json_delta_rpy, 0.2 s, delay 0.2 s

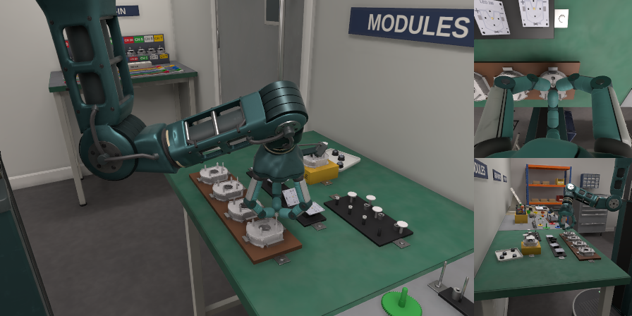R 333 -116 50, 0 0 -100, -65 -76 0, 11, tips 0 -14 136, 12 7 136, -12 7 136. Base. Camera -45 -535 429, 52 75 -42, 82 -58 -2

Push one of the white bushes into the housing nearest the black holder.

{"arm": {"grip": 0.04, "thumb": {"thumb_x": 0.0, "thumb_y": 5.6, "thumb_z": -0.2}, "index": {"index_x": -3.9, "index_y": -2.4, "index_z": 0.1}, "middle": {"middle_x": 4.2, "middle_y": -1.9, "middle_z": 0.0}}}
